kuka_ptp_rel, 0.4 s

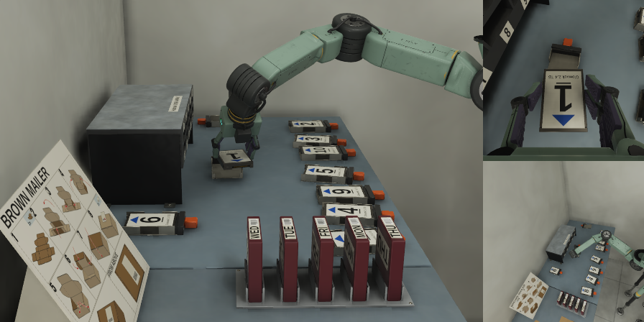R joints 16 106 -103 85 -104 104 128, 815 110 74, 28 -57 -77, -89 -45 1, 69. Torso joints 618. Base. Camera 437 1551 549, 23 -92 -32, -97 -24 0

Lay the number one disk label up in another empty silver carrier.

PTP_REL {A1 -0.55, A2 -1.44, A3 -2.79, A4 -6.91, A5 1.02, A6 -0.49, A7 0.80}
GRIP(60.4)
SET_torso({t1 1.3})
